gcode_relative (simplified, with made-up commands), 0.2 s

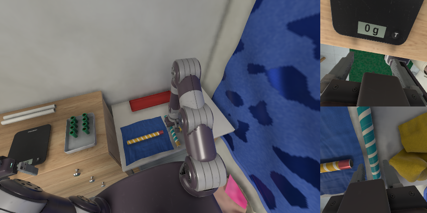R 390 -247 43, -1 1 -100, -1 -100 -1, 46. L 316 477 215, 0 0 -100, 0 -100 0, 94. Base. Head -20 52. Camera 13 -25 828, 58 -21 -79, -34 -94 0

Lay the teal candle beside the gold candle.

T1 G91 G1 X0.3 Y-0.3 Z-16.4 A-0.5 B0.2 C-0.5 S43.2
